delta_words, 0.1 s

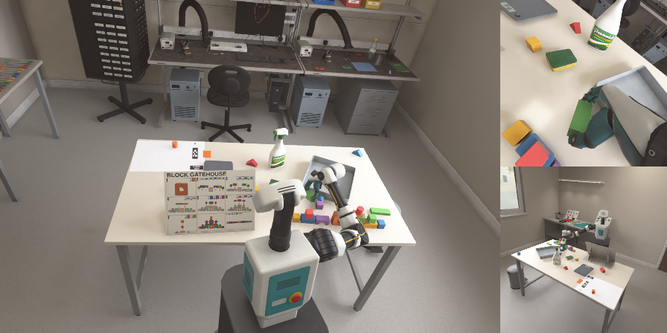R 433 1173 1225, -13 95 -27, -30 22 93, 67, tips 17 3 125, 23 85 126, 6 85 125, -10 42 56, -22 41 51. Base. Camera 1256, 6 63 77, 100 -10 0

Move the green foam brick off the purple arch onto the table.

R left 14 up 2 away 9 tipaway 3 cw 9 tipright 1 close 15t500513500i500495500m500493499r500500500l501499501 B500500500
